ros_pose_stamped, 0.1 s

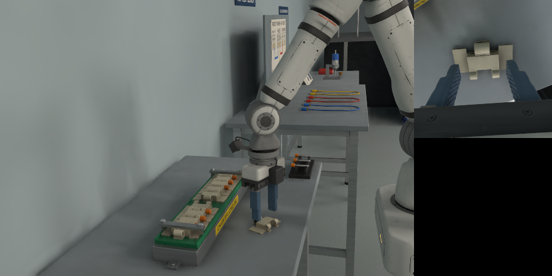R 433 138 43, 0 0 -100, -43 -90 0, 56. Camera 273 1074 476, 29 -92 -26, -96 -28 -6
pose: {position: {x: 0.4327, y: 0.1381, z: 0.0428}, orientation: {x: 0.976, y: -0.220, z: 0.000, w: 0.000}}
gripper: {position: 0.0559}

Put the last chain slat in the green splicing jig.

pose: {position: {x: 0.4332, y: 0.1378, z: 0.0386}, orientation: {x: 0.976, y: -0.219, z: 0.000, w: 0.000}}
gripper: {position: 0.0509}
